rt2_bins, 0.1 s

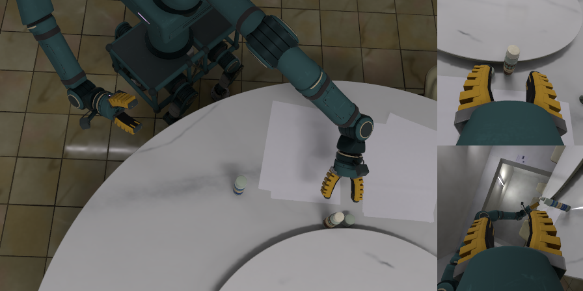R 426 362 206, -27 90 34, 29 41 -86, 56. L 146 886 122, 63 52 -57, 64 -77 0, 56. Camera 595 819 1277, -25 -22 -95, -73 68 3

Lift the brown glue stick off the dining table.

0 128 128 128 128 128 128 94 128 128 127 128 128 128 94
